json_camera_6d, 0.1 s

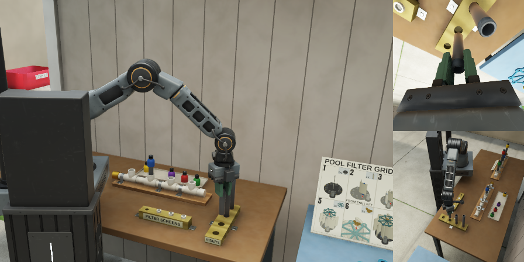R 92 209 1336, -2 95 31, 91 -12 41, 20. Base. Camera 774, 3 -95 -31
{"arm": {"position": [0.092, 0.209, 1.336], "rotation": [-0.423, -0.289, 0.859, 0.906, -0.116, 0.407], "gripper": 0.020}, "base": [0.000, 0.000, 0.000]}

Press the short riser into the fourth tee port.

{"arm": {"position": [0.082, 0.165, 1.348], "rotation": [-0.500, -0.279, 0.820, 0.866, -0.141, 0.480], "gripper": 0.000}, "base": [0.000, 0.000, 0.000]}
